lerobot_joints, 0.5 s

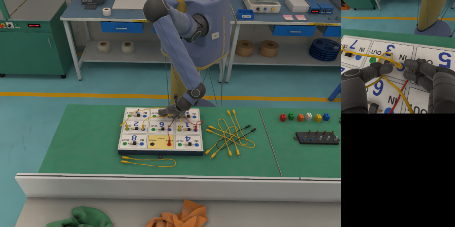R joints -21 129 -21 111 -69 43 51, 337 -693 63, -57 16 -80, 55 81 -22, 24, tips 0 -24 158, 15 22 160, -15 23 159. Torso joints 554. Base. Camera 1166 -1550 1194, -50 53 -68, 71 70 2
{"j1.pos": -21.1, "j2.pos": 129.2, "j3.pos": -21.2, "j4.pos": 110.9, "j5.pos": -68.6, "j6.pos": 42.7, "j7.pos": 51.5, "grip.pos": 16, "thumb_x.pos": 0.0, "thumb_y.pos": -23.7, "thumb_z.pos": 158.3, "index_x.pos": 15.2, "index_y.pos": 22.1, "index_z.pos": 159.6, "middle_x.pos": -15.2, "middle_y.pos": 23.5, "middle_z.pos": 158.8, "t1.pos": 554.3, "forward.pos": 0.0, "left.pos": 0.0, "turn_left.pos": 0.0}

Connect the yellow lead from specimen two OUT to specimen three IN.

{"j1.pos": -21.0, "j2.pos": 132.1, "j3.pos": -21.0, "j4.pos": 109.6, "j5.pos": -69.5, "j6.pos": 46.0, "j7.pos": 49.5, "grip.pos": 16, "thumb_x.pos": 0.0, "thumb_y.pos": -21.5, "thumb_z.pos": 158.0, "index_x.pos": 15.2, "index_y.pos": 20.8, "index_z.pos": 159.6, "middle_x.pos": -15.2, "middle_y.pos": 26.7, "middle_z.pos": 160.6, "t1.pos": 554.6, "forward.pos": 0.1, "left.pos": 0.1, "turn_left.pos": 0.0}
